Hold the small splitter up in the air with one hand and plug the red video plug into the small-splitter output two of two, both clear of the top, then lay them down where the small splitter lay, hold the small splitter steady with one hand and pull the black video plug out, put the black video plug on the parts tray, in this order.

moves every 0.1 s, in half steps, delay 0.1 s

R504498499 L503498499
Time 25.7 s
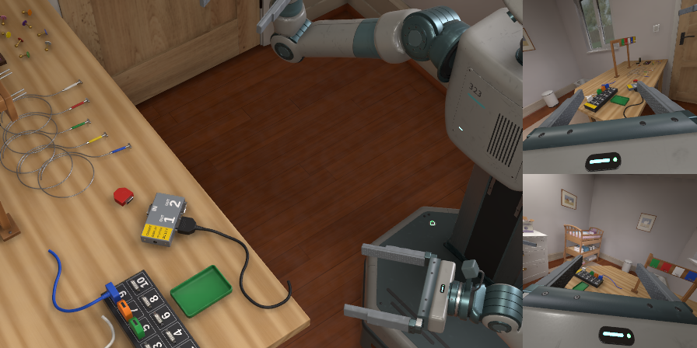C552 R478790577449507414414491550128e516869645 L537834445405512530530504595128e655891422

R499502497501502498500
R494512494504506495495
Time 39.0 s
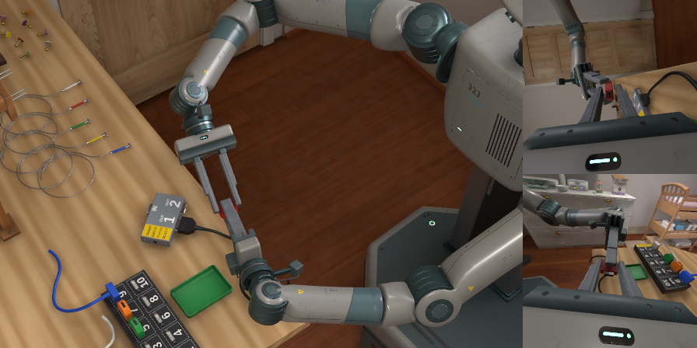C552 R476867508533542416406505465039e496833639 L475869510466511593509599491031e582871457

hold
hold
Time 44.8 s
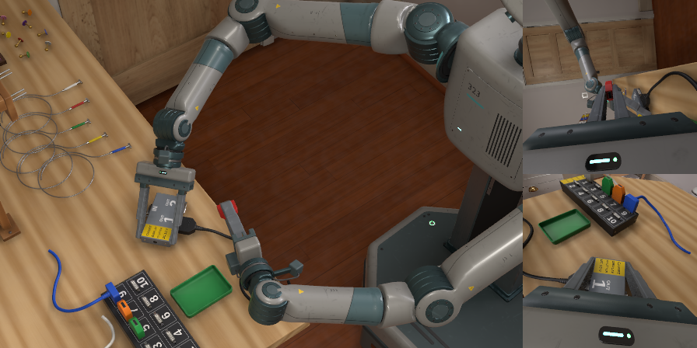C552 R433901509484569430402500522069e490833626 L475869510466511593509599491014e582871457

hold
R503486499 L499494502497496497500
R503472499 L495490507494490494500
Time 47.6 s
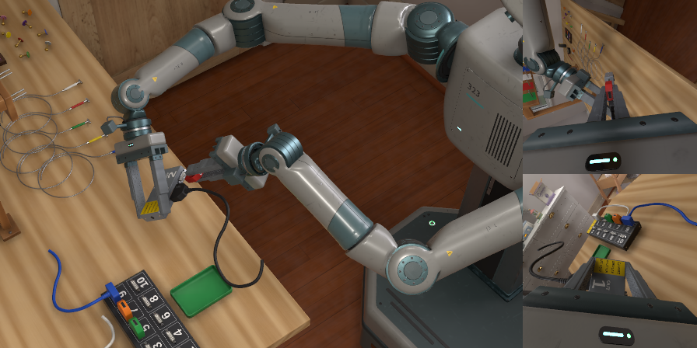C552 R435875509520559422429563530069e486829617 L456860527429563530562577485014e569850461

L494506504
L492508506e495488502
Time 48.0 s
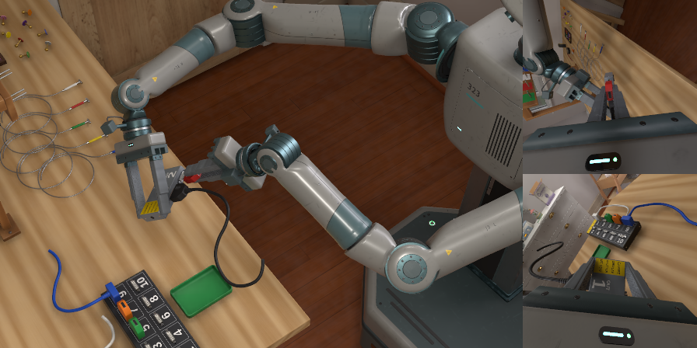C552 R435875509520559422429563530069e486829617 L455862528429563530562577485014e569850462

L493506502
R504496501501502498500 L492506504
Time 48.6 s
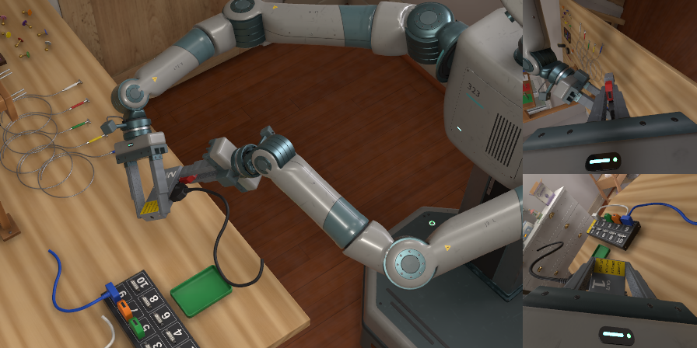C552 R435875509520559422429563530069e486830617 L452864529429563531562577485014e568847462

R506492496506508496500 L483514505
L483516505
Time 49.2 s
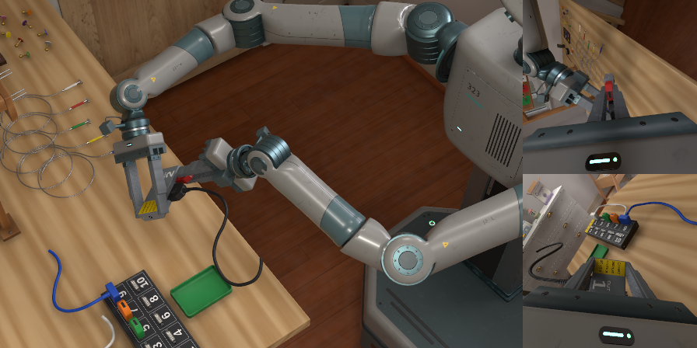C552 R434876510519560423429563531070e486829617 L450865530429563531562577485014e567846464

hold
R513488494
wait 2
R513486494504506495500 L496504499
R513486494501504496500 L501500496
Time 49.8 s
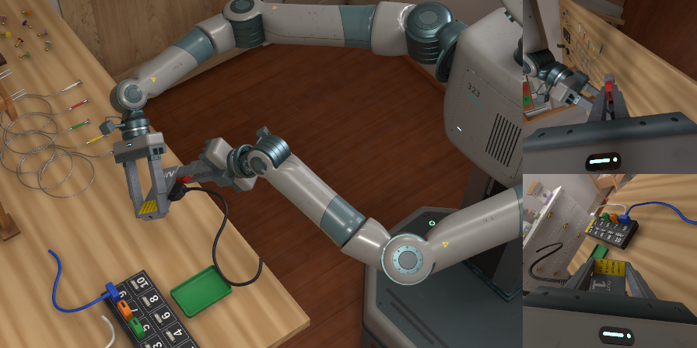C552 R434876510519560422429563531070e486830617 L450865530429563531562577485014e567846464

R513486494501502498500 L508494494
R511488493497498501500 L513490492
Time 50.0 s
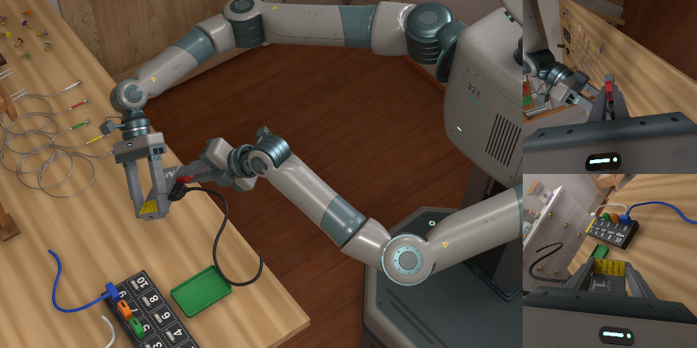C552 R434876509520560422429563531070e486829617 L451865530429563531562577485014e567846464

L513488492
R505492498497496501500 L513488494
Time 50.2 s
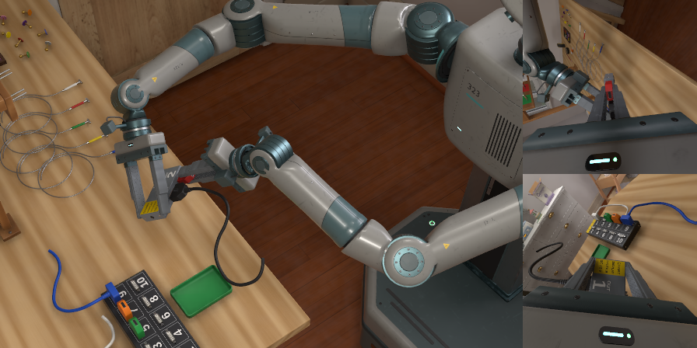C552 R435875509520560422429563531070e486829617 L451865529429563530562577485014e567847463

hold
hold
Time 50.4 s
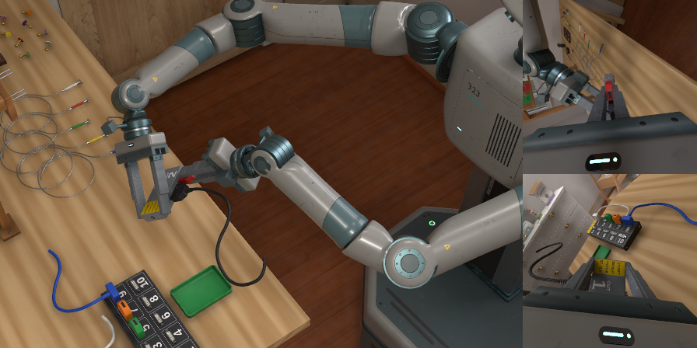C552 R435875508520559422429564530070e486829617 L452864529429563530562577485014e568847462

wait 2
R501498504 L504494499
R501498504500500500500 L502498501500500500514
hold
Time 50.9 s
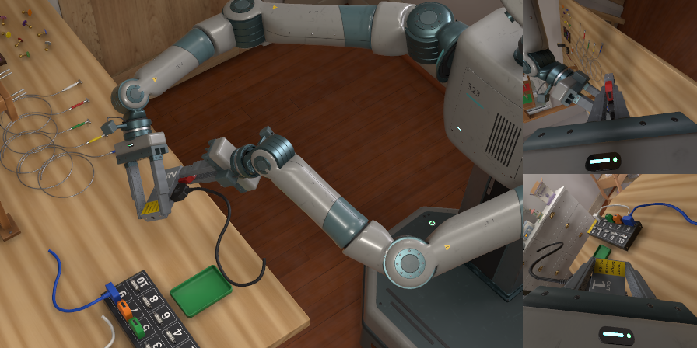C552 R435875508520559422429564530069e486829617 L452864529429563530562577485014e568846462

hold
hold
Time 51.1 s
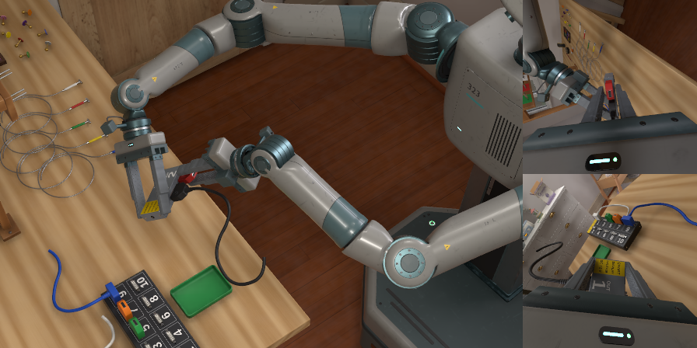C552 R435875509520559422429563530069e486830617 L452864529429563530562577485028e567846462

L504496499
L514488496
L524478492500500500510
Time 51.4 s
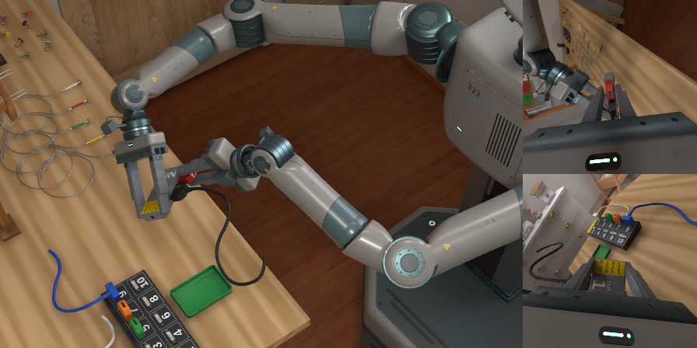C552 R435875509520559422429563530069e486830617 L452864529429563530562577485028e567846462

R502498501501500503500 L542462483
R503502499502500507500 L557452478503498499507
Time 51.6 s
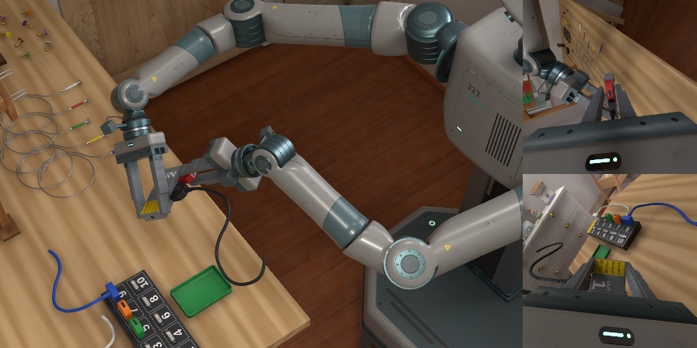C552 R435875509520559422429563530069e486830617 L453863528429563530562577485032e568846461

R502512501504498518500 L558458474510492497500
R502524501505494527500 L549474477517486495500
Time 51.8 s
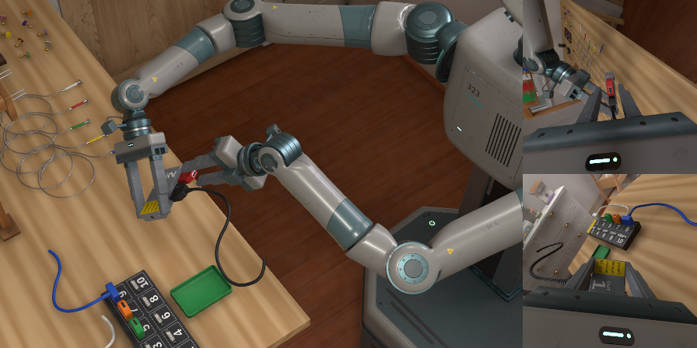C552 R435875509519560422428562530069e486829617 L457860527429563530562577485039e569846458

R501534503506492538500 L532498482524476492500
R499540502508492543500 L519516488531470490500e516552510
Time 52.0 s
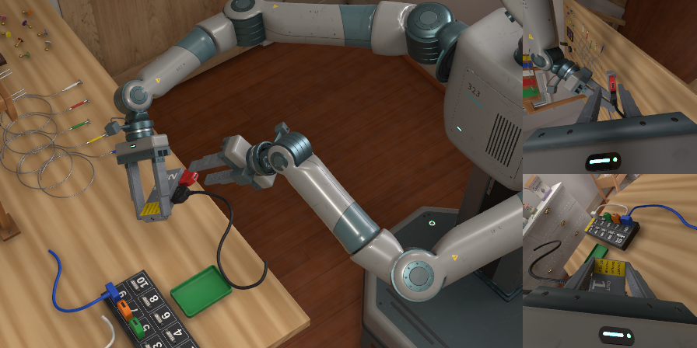C552 R435877509516562423423557530069e487829619 L461857524428563530563577490039e571847454

R499542504508492548500 L512528491536466489500
R499540502508490548500 L508532490536466489497
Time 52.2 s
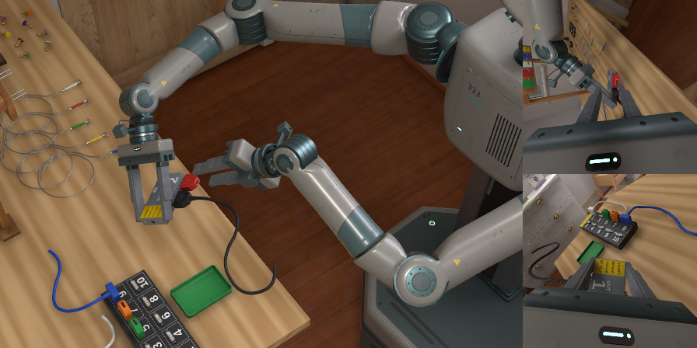C552 R434881509511565425417547529069e487830620 L463858523428563530566575501039e572850454

R499540502508490550500 L508532490536466489500
R497540501508490548500 L508534490536464489500e517544512
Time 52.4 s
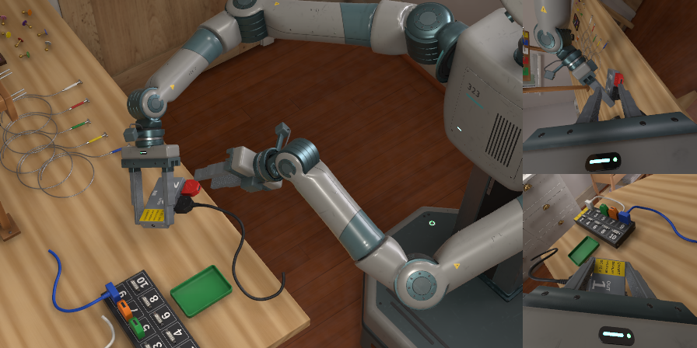C552 R434884509503568426410534528069e488830623 L463861523427562529567572515036e573855456

R497542501509492546500 L508534490538464490500e515534505
R497542501507492541500 L506534489536464489500e516534508
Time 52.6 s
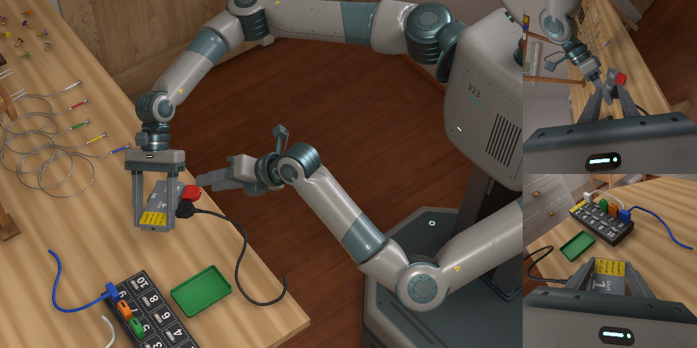C552 R434888509496569428406521526069e489830625 L463864522426562528568568528036e575859457

R499544502504494529500 L506534489536464489500e516534508
R501544503502496518500 L508534490536464489500e514526503
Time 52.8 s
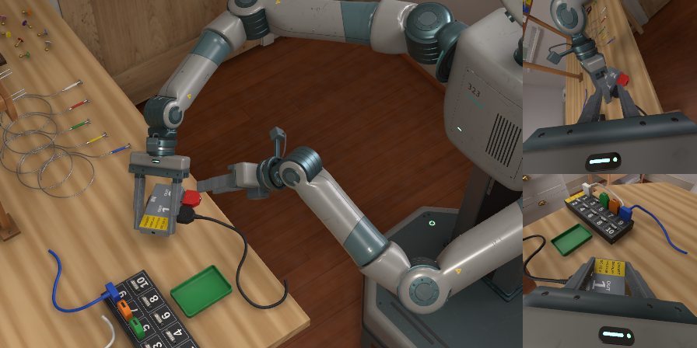C552 R433892509489570429403509524069e489831626 L464867521425561527566562542036e576862457

R504538501 L507534492536464489500e515530505
R504532501 L508534490538464490497e516534510
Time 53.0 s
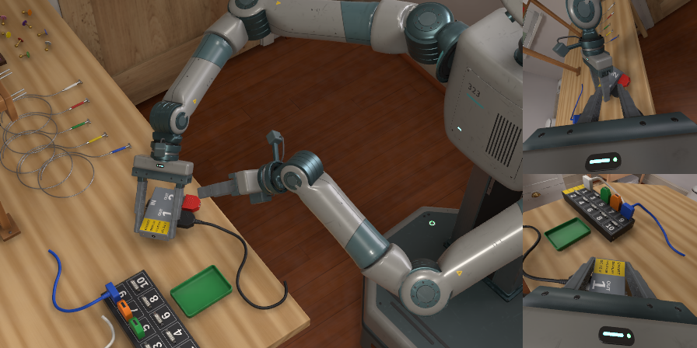C552 R433896509485569430403502523069e490832626 L464870520425561525563555554036e577864458

R503518499502500501500 L508534490538466490500e514528507
R502510501 L508534490538466490500e514526507
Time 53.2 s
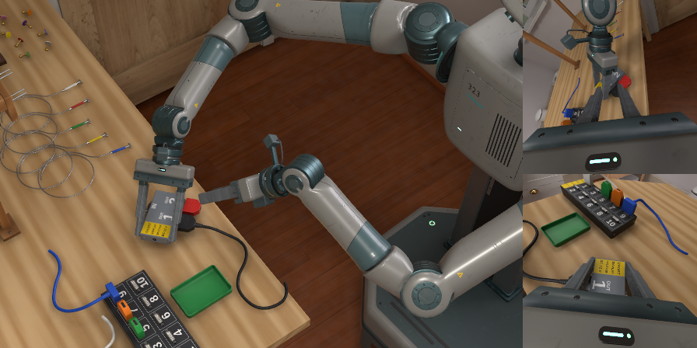C552 R433899509485569430403501522069e490833626 L464873519424561524559547566033e579867458

L506532489535464491500e513522507
L508536490536464489500e511518504
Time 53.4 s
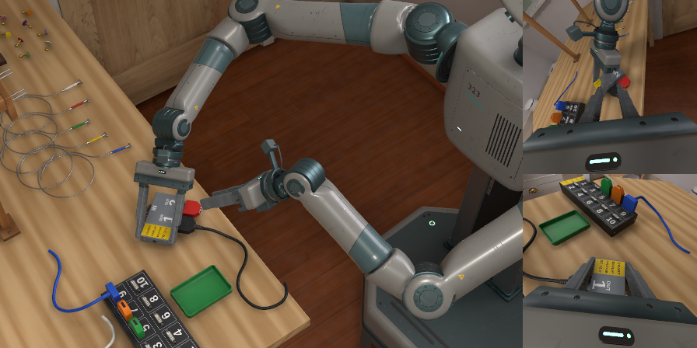C552 R433900509485569430403501522069e490834626 L465875519424560523553538576033e580869458

L508534490536464489500e512522508
L508534490536466489500e514528515
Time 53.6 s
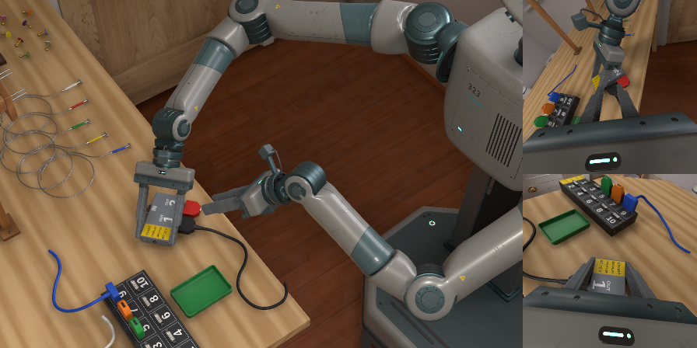C552 R433901509484570430403501522069e490834625 L465878518423560521546529584033e581871459

L508534490536466489500e514528515
R504496499 L507530492533468491500e510520508
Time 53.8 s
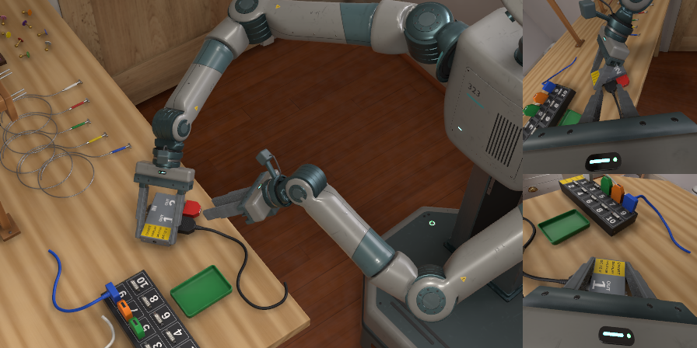C552 R433901509484570430403501522069e490834625 L465881517423561520538519590033e582873459

L506524494526474492500e507512505
R504498499499500502516 L506518494518482496500
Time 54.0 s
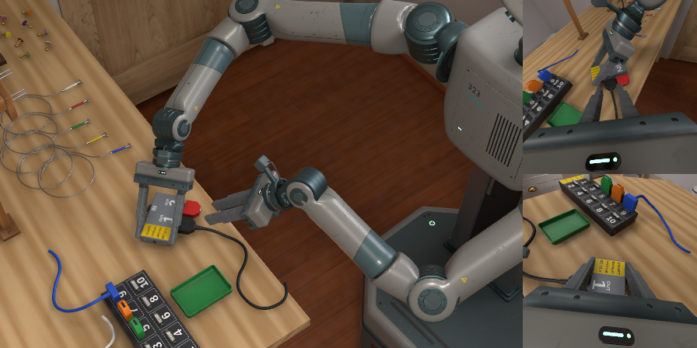C552 R433901509484570430403501522069e490834625 L466884516423561519530509595033e584875460

L504508495510490497500
hold
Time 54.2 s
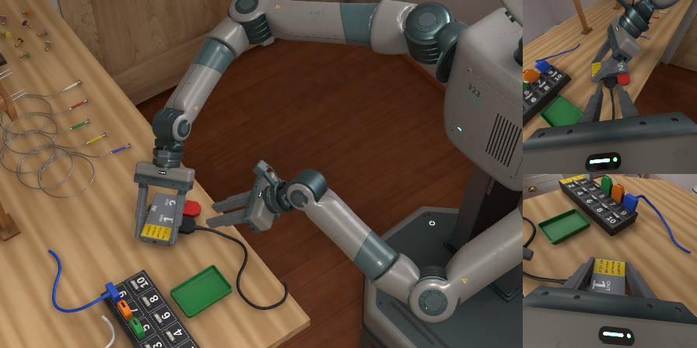C552 R433901509484570430402500522086e490834625 L466886516423561518524502597033e584876460

hold
L502498501
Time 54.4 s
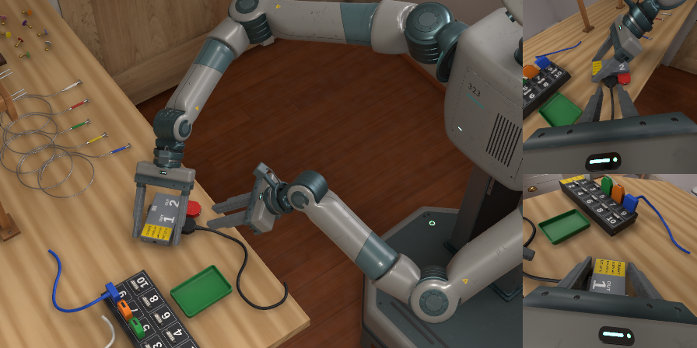C552 R433901509484570430402500522085e490834626 L466887516423562518522500597033e584877461

hold
hold
R503496499500500500460 L495506502e495490496
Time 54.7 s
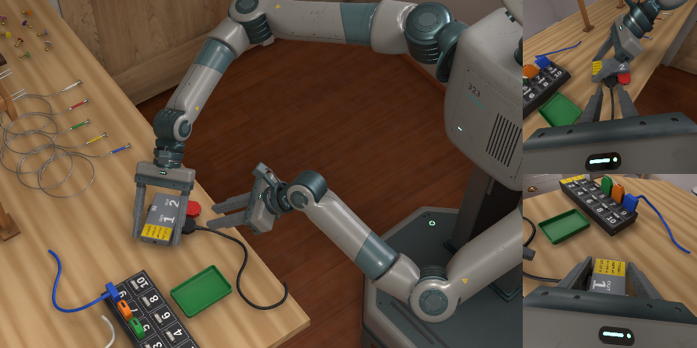C552 R433901509484570430403500522085e490834626 L466887516423562517522500597033e584876461

R502496501500500500460 L485518505501498503500e490482492
R502496501500500500460 L469536508
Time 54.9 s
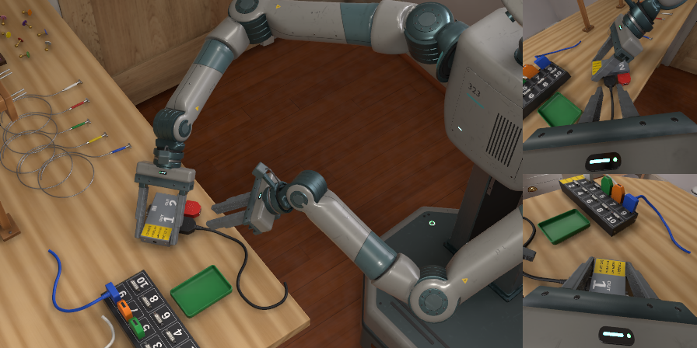C552 R433901509484570430403500522070e490834626 L466887516423562517522500597033e584876461

R502498501500500500490 L461548509501498503495
R503498499500500500490 L461552509
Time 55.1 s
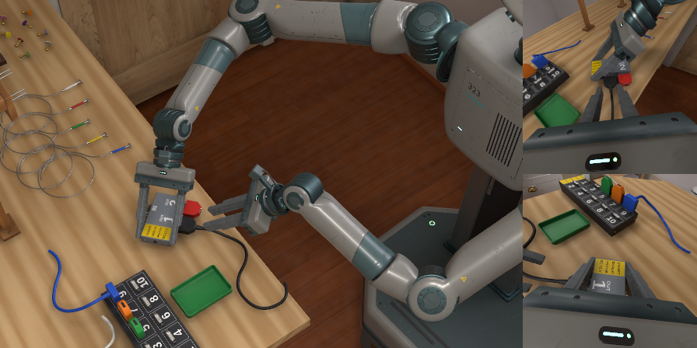C552 R433901509484569430403500522069e490834626 L463890516423561517521500598033e583875460

R503498499500500500490 L467546509500500500496e484490520
L476534506e485488512
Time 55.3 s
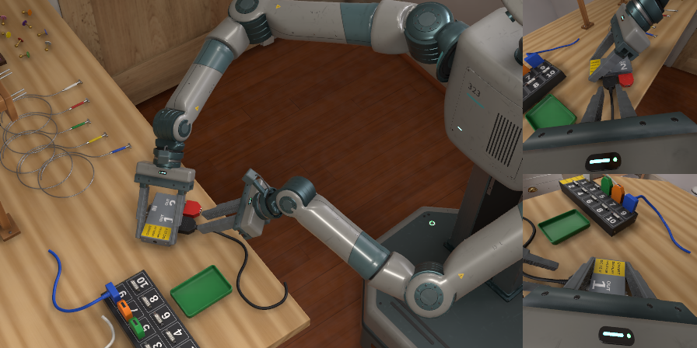C552 R433901509484569430403500522069e490834626 L459895517423561517521500598025e582875462

L484524503
L493514502
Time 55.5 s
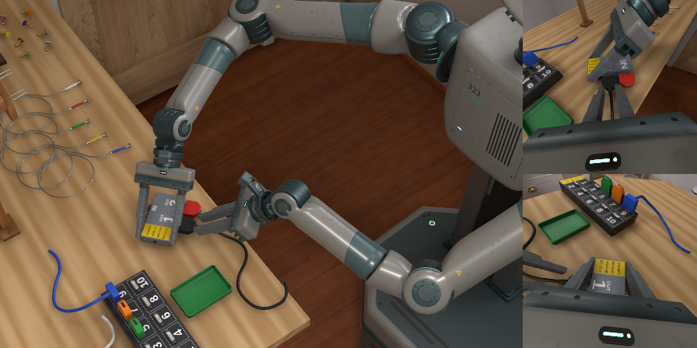C552 R433901509484569430403500522069e490834626 L457898518423561517521500598026e581874463

hold
hold
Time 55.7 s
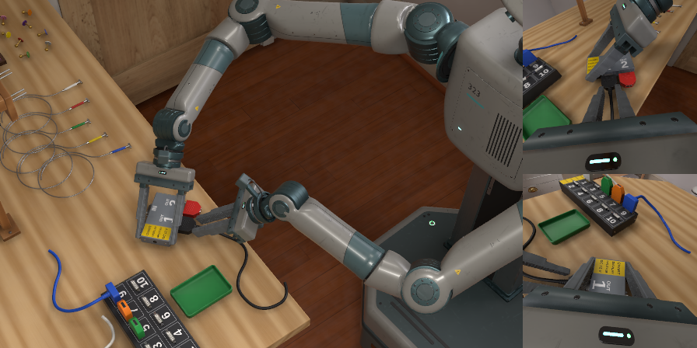C552 R433901509484569430402500522069e490834626 L457899518423561517521500598026e581874464

L502498501
hold
L502498501500500500474
hold
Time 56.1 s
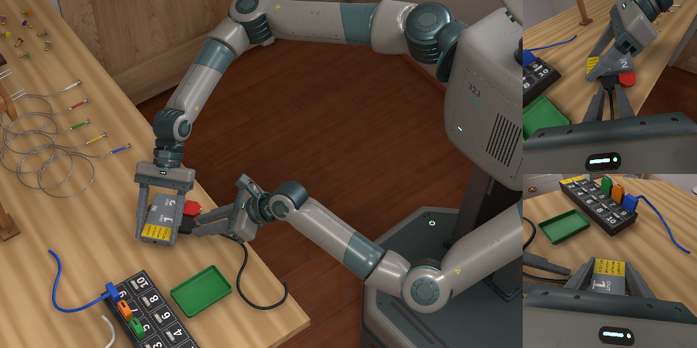C552 R433901509484569430403500522069e490834626 L456899518423561517521500598026e581874464

hold
hold
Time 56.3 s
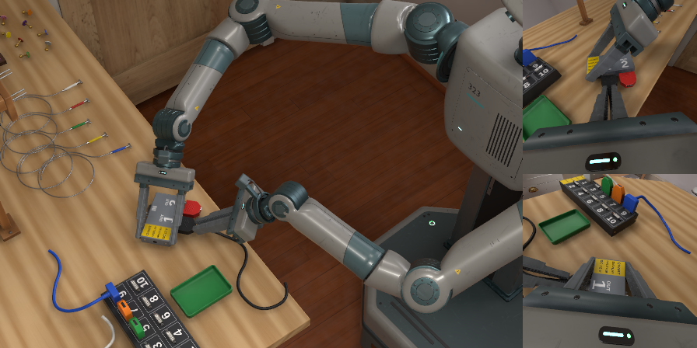C552 R433901509484569430402500522069e490834626 L456900518423561517521500598009e581874464

hold
L502496501
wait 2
L506496500
L513496498
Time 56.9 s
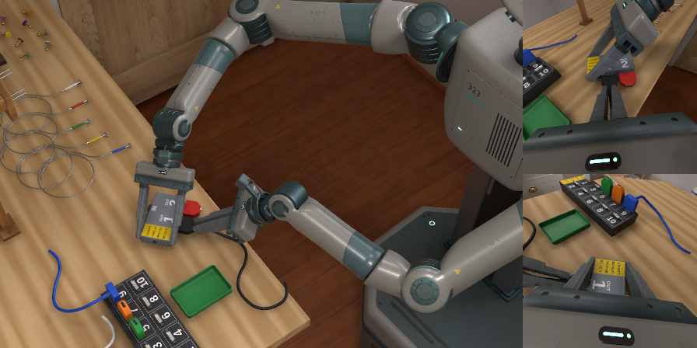C552 R433901509484569430402500522069e490834626 L456900518423562517521500598009e581873464

L522496497
R502498501 L529498496
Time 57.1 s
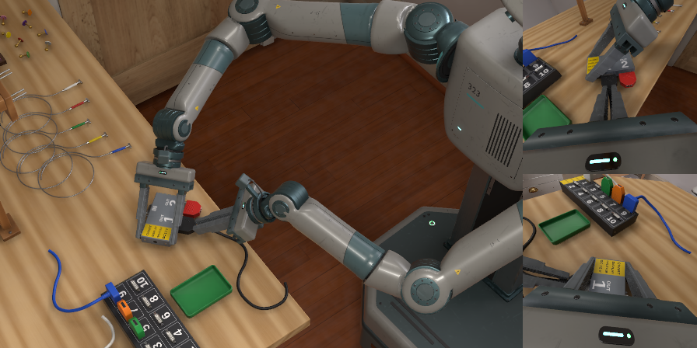C552 R433901509484569430402501522069e490834626 L457899518423561517521500598009e581874464

L534500493
L539502493
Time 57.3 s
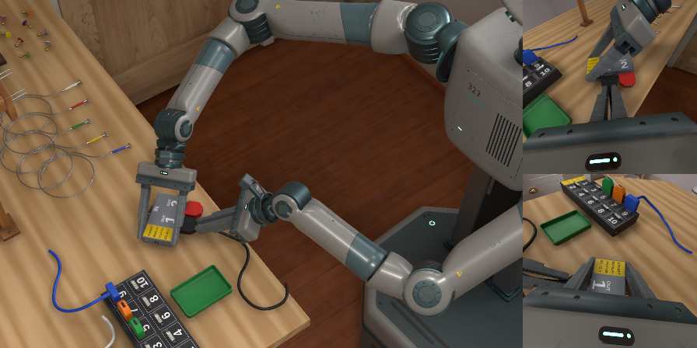C552 R434901509485569430403501523070e490834626 L458899518422560517521500598009e582875463

R492498504501500503500 L537502492
L528500493
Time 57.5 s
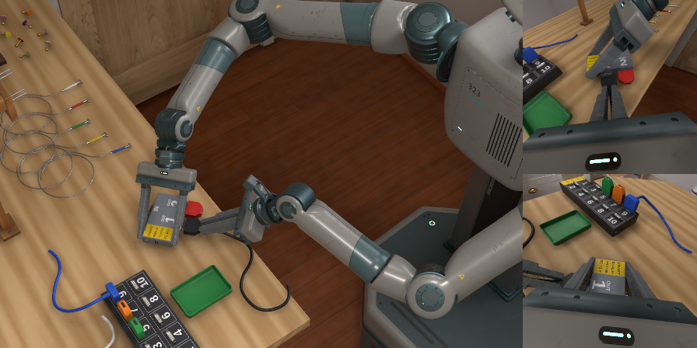C552 R433901509484569430403500523069e490834626 L461900517422561517521500598009e583876462

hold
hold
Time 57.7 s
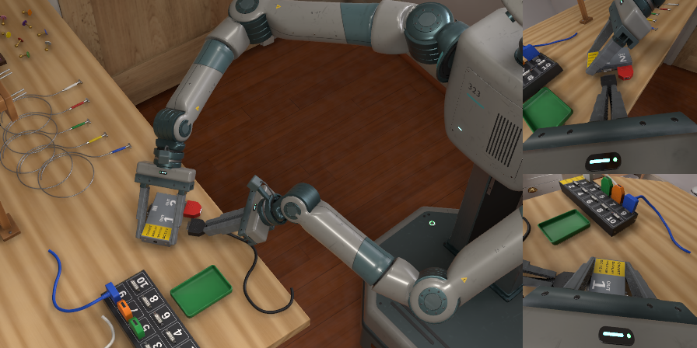C552 R433901509484569430403500523069e490834626 L463899517423561517521500598009e585877460

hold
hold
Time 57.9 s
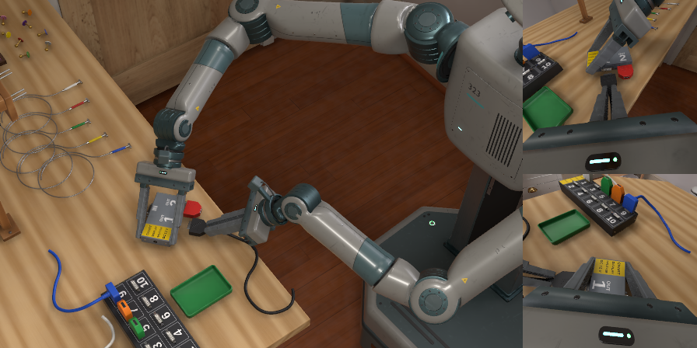C552 R433901509484569430403500523069e490834626 L463900517423561517521500598009e585877460

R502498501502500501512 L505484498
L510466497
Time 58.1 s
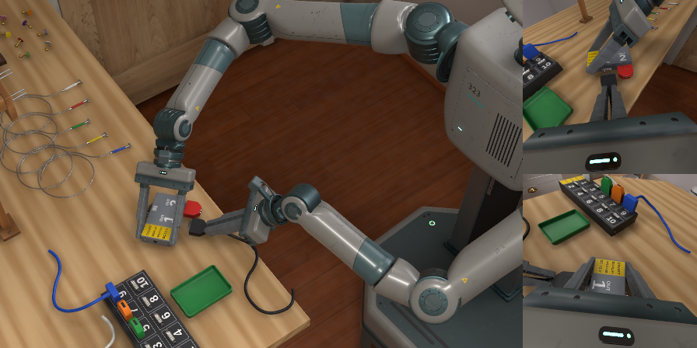C552 R433901509484569430403500523074e490834626 L463900517423561517521500598009e585877460

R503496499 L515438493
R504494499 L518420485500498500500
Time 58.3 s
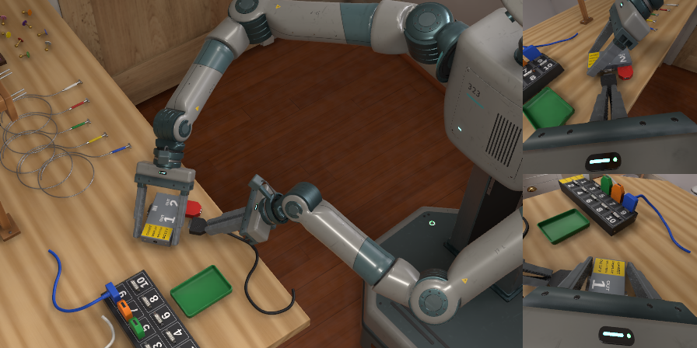C552 R433901509484570430403500523081e490834626 L464897516423561517521500598009e585876459

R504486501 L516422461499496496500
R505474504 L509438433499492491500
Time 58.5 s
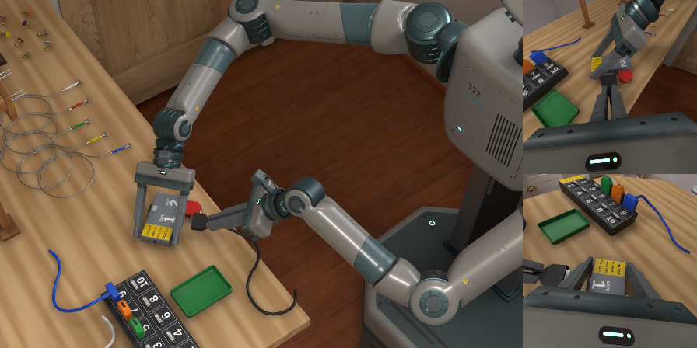C552 R433901509484570430403500523081e490834626 L465891515423561517521500598009e584875458

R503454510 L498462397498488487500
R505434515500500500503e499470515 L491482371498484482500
